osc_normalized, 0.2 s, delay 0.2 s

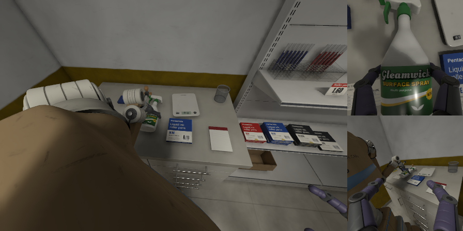R 285 -105 287, 0 100 -7, 96 -2 -29, 100, tips 0 -59 146, 0 57 147. L 251 502 54, 30 24 -92, 66 -75 2, 94, tips 0 57 147, 0 -54 147. Camera 65 61 585, 42 51 -75, 77 -64 0

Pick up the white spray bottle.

[0.011, 0.034, -0.021, -0.019, -0.018, 0.000, -0.60, 0.000, 0.000, 0.000, 0.000, 0.000, 0.000, 0.238, -0.105, 0.094, 0.078, -0.138, -0.081, -0.27, 0.000, 0.000, 0.000, 0.000, 0.000, 0.000]
